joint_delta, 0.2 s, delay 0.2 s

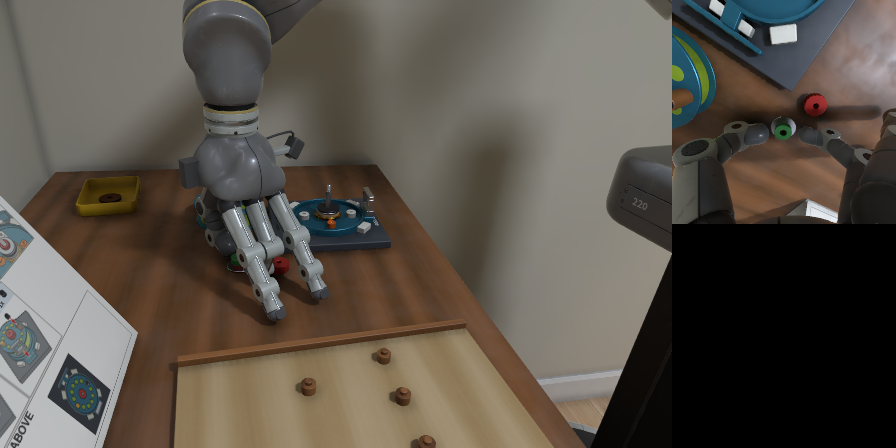R joints 61 53 51 99 -67 63 -119, 575 -232 808, 0 0 -100, -39 92 0, 35, tips 0 -31 158, 30 124 157, 0 28 160, -30 124 157. Torso joints 698. Base. Camera 639 310 1143, -30 -84 -46, -95 32 5

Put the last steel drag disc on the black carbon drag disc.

R500506499502493494508499t500501500i500500501m500500500r500500500 B500500500
